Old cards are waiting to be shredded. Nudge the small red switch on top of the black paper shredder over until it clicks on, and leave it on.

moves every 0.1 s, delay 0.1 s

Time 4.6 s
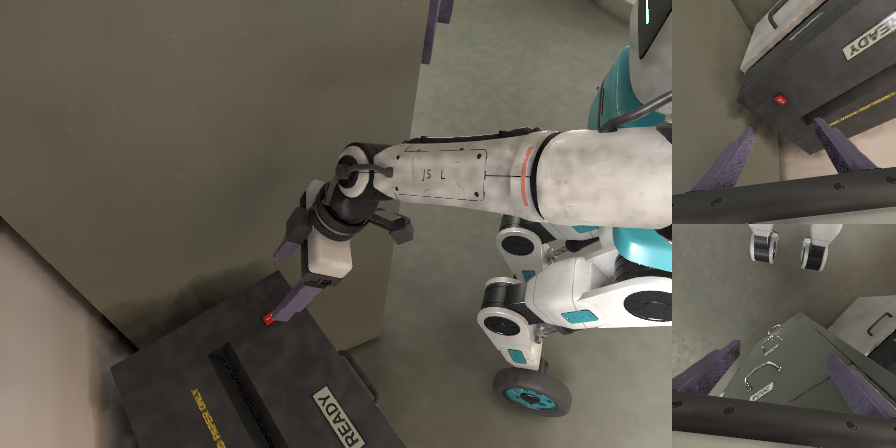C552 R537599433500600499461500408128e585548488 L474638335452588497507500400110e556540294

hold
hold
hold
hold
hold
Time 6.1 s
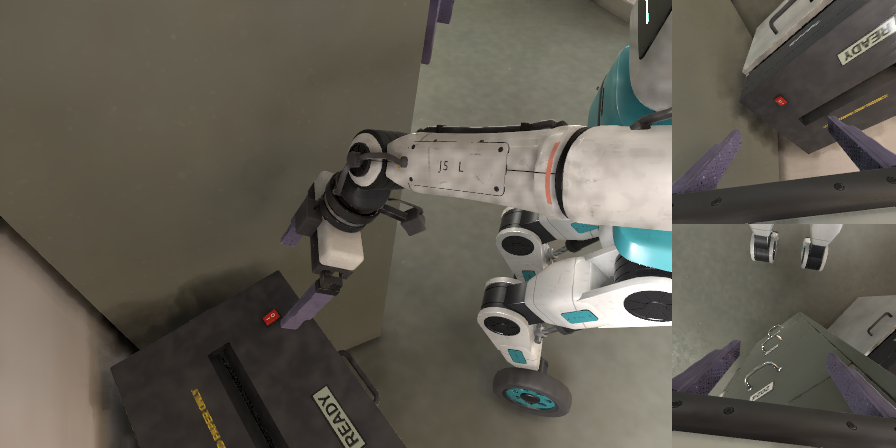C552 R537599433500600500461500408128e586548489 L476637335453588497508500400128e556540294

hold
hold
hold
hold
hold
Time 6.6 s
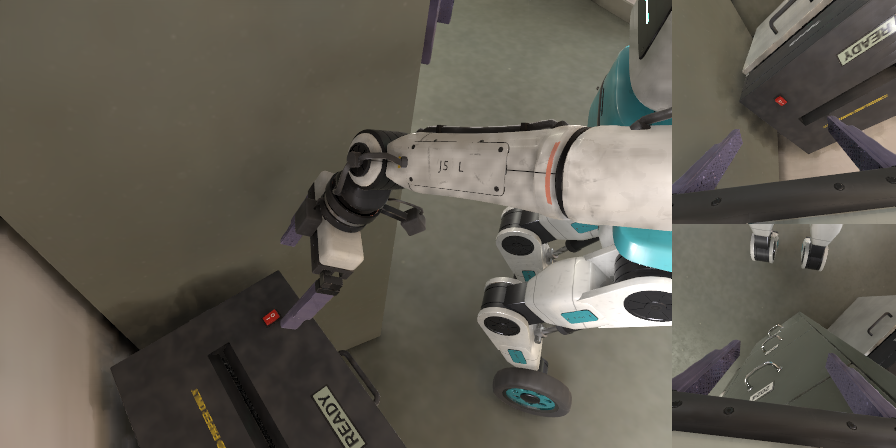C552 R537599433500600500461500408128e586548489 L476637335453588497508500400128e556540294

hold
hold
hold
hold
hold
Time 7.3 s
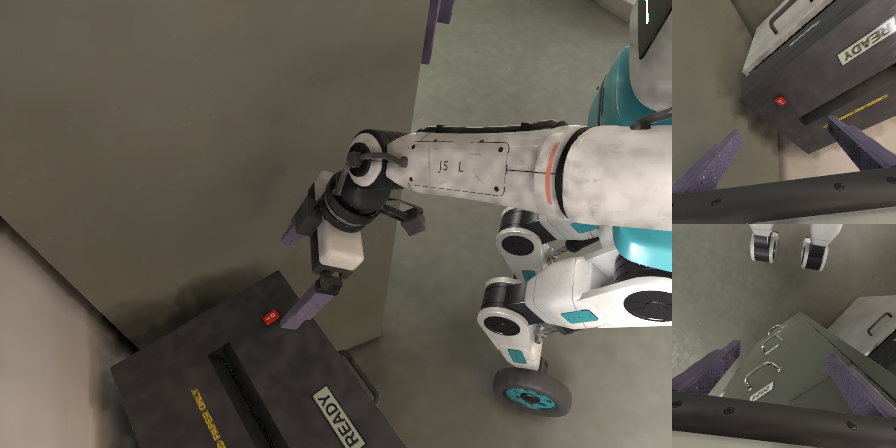C552 R537599433500600500461500408128e586548489 L476637335453588497508500400128e556540294

done
